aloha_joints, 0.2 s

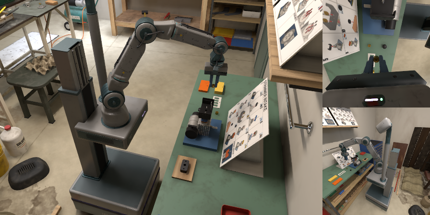R joints -31 23 -11 86 5 70 -80, 545 208 204, 0 0 -100, -99 -16 0, 16. Torso joints 384. Base. Camera 621 -967 987, -23 74 -63, 96 30 0
[-0.548, 0.409, -0.199, 1.509, 0.087, 1.229, -1.400, 0.14, 0.384, 0.000, 0.000, 0.000]

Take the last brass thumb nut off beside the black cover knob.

[-0.610, 0.468, -0.253, 1.604, 0.135, 1.081, -1.019, 0.10, 0.384, 0.000, 0.000, 0.000]
